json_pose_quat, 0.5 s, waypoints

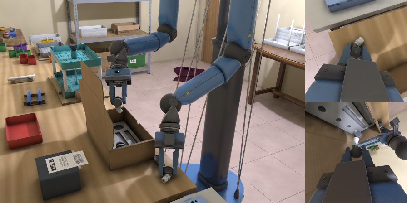R 466 49 166, 33 66 -67, -87 50 6, 33. L 421 335 21, 35 53 -77, 83 -55 0, 33. Base. Camera 856 961 617, -46 -78 -42, -87 50 2
{"right": {"position": [0.466, 0.049, 0.166], "rotation": [0.335, -0.448, 0.797, 0.227], "gripper": 0.033}, "left": {"position": [0.421, 0.335, 0.021], "rotation": [0.162, -0.828, -0.445, -0.300], "gripper": 0.033}, "base": [0.000, 0.000, 0.000]}

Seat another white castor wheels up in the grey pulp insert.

{"right": {"position": [0.524, 0.105, 0.119], "rotation": [0.369, -0.429, 0.799, 0.202], "gripper": 0.023}, "left": {"position": [0.421, 0.335, 0.026], "gripper": 0.023}}
